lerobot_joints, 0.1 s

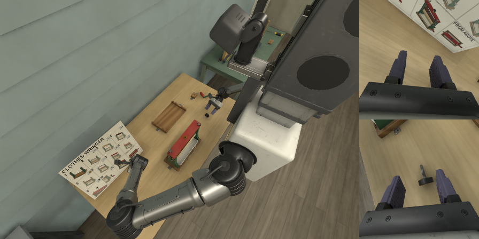R joints -13 57 -32 82 -53 45 -105, 275 -383 78, 21 74 -63, 91 -39 -15, 58. L joints 62 51 -108 100 30 -51 -81, 485 300 162, 42 6 -91, 30 -95 8, 44. Torso joints 666. Base. Camera 120 449 1203, 24 -48 -85, -86 -51 4
{"right_j1.pos": -13.0, "right_j2.pos": 57.1, "right_j3.pos": -32.0, "right_j4.pos": 82.0, "right_j5.pos": -53.5, "right_j6.pos": 44.7, "right_j7.pos": -105.0, "right_grip.pos": 62, "left_j1.pos": 61.8, "left_j2.pos": 50.9, "left_j3.pos": -108.1, "left_j4.pos": 100.3, "left_j5.pos": 30.0, "left_j6.pos": -50.9, "left_j7.pos": -81.4, "left_grip.pos": 47, "t1.pos": 666.4, "forward.pos": 0.0, "left.pos": 0.0, "turn_left.pos": 0.0}

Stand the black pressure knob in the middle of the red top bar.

{"right_j1.pos": -14.7, "right_j2.pos": 54.6, "right_j3.pos": -28.1, "right_j4.pos": 76.5, "right_j5.pos": -51.7, "right_j6.pos": 49.1, "right_j7.pos": -117.6, "right_grip.pos": 62, "left_j1.pos": 61.7, "left_j2.pos": 50.9, "left_j3.pos": -108.1, "left_j4.pos": 100.3, "left_j5.pos": 30.0, "left_j6.pos": -50.9, "left_j7.pos": -81.4, "left_grip.pos": 47, "t1.pos": 666.5, "forward.pos": 0.1, "left.pos": 0.0, "turn_left.pos": 0.0}
